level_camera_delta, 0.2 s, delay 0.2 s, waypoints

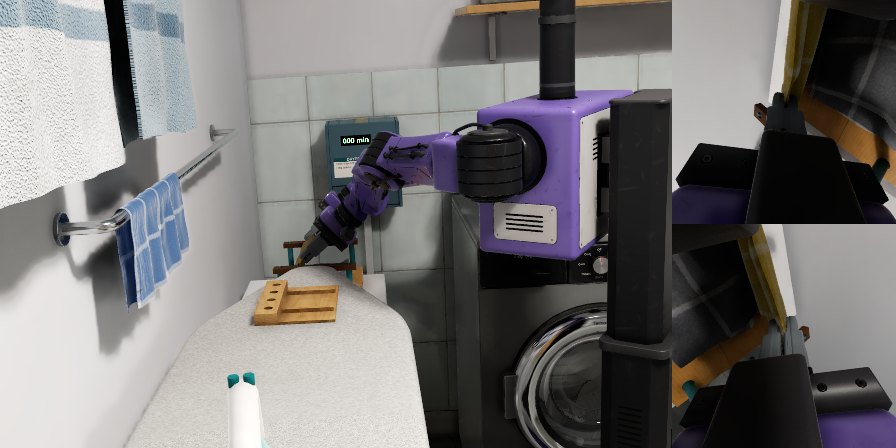R -94 481 1891, -75 66 -1, -66 -75 3, 7. L -102 492 1768, -75 66 10, 66 75 -3, 3. Base. Camera 612, -2 23 97, 100 7 0

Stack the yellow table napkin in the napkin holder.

R529516500499499497497 L529521500501501496501 B500500500
